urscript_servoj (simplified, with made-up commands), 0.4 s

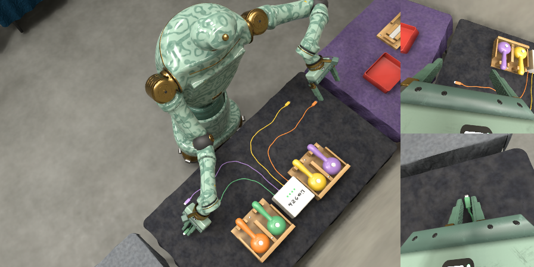R joints 52 -9 35 85 91 100 13, 565 -494 18, 6 -64 -76, -99 -10 1, 20. L joints 65 75 -42 141 -164 106 34, 502 332 199, 69 13 -71, 18 -98 -1, 110. Torso joints 207. Base. Camera 757 -466 1518, -31 18 -93, 62 78 -6
right: servoj([0.9152, -0.1601, 0.6047, 1.4918, 1.5840, 1.7520, 0.2236])
right: rq_move(209)
left: servoj([1.1412, 1.3131, -0.7311, 2.4599, -2.8619, 1.8495, 0.5945])
left: rq_move(0)
set_torso([0.207])
set_base([0.000, 0.000, 0.0000])

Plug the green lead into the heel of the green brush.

right: servoj([0.9088, -0.1577, 0.6024, 1.4799, 1.5923, 1.7421, 0.2410])
left: servoj([1.1431, 1.3103, -0.7326, 2.4585, -2.8640, 1.8526, 0.5924])
set_base([0.000, 0.000, 0.0001])
